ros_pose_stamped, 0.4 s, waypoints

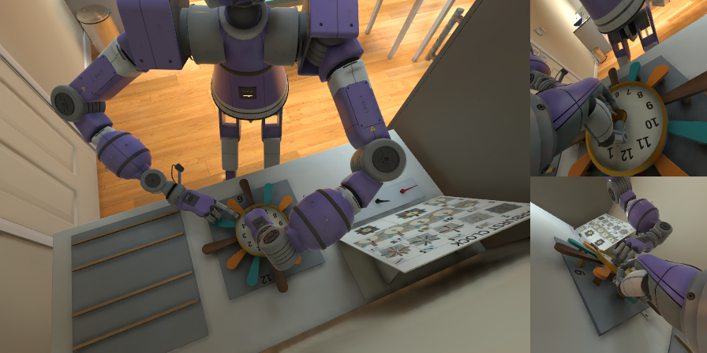R 356 -85 18, 22 48 -85, 35 77 53, 0, tips 33 78 95, 29 110 122, 5 40 64, -10 37 58. L 401 44 36, 0 0 -100, 88 48 -1, 12, tips 17 -27 106, 18 -64 107, 6 -43 71, -10 -40 63. Base. Camera 625 34 785, -48 3 -88, 0 100 3
right_pose: {position: {x: 0.3558, y: -0.0851, z: 0.0183}, orientation: {x: 0.204, y: 0.940, z: 0.267, w: 0.057}}
right_gripper: {position: 0.0000}
right_thumb: {thumb_x: 0.0329, thumb_y: 0.0780, thumb_z: 0.0948}
right_index: {index_x: 0.0291, index_y: 0.1095, index_z: 0.1217}
right_middle: {middle_x: 0.0055, middle_y: 0.0400, middle_z: 0.0643}
right_ring: {ring_x: -0.0097, ring_y: 0.0372, ring_z: 0.0582}
left_pose: {position: {x: 0.4014, y: 0.0442, z: 0.0357}, orientation: {x: -0.510, y: -0.860, z: 0.003, w: 0.001}}
left_gripper: {position: 0.0122}
left_thumb: {thumb_x: 0.0170, thumb_y: -0.0265, thumb_z: 0.1061}
left_index: {index_x: 0.0181, index_y: -0.0644, index_z: 0.1074}
left_middle: {middle_x: 0.0063, middle_y: -0.0432, middle_z: 0.0712}
left_ring: {ring_x: -0.0098, ring_y: -0.0402, ring_z: 0.0632}
base: {forward: 0.0000, left: 0.0000, turn_left: 0.000}

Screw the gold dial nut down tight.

right_pose: {position: {x: 0.3567, y: -0.0822, z: 0.0121}, orientation: {x: 0.207, y: 0.944, z: 0.252, w: 0.056}}
right_thumb: {thumb_x: 0.0325, thumb_y: 0.0778, thumb_z: 0.0946}
right_index: {index_x: 0.0289, index_y: 0.1129, index_z: 0.1208}
right_middle: {middle_x: 0.0055, middle_y: 0.0400, middle_z: 0.0642}
right_ring: {ring_x: -0.0098, ring_y: 0.0372, ring_z: 0.0582}
left_pose: {position: {x: 0.4016, y: 0.0455, z: 0.0353}, orientation: {x: -0.591, y: -0.807, z: 0.002, w: 0.004}}
left_gripper: {position: 0.0000}
left_thumb: {thumb_x: 0.0202, thumb_y: -0.0509, thumb_z: 0.0946}
left_index: {index_x: 0.0228, index_y: -0.0413, index_z: 0.0930}
left_middle: {middle_x: 0.0063, middle_y: -0.0432, middle_z: 0.0663}
left_ring: {ring_x: -0.0098, ring_y: -0.0407, ring_z: 0.0584}
base: {forward: 0.0000, left: 0.0001, turn_left: 0.000}
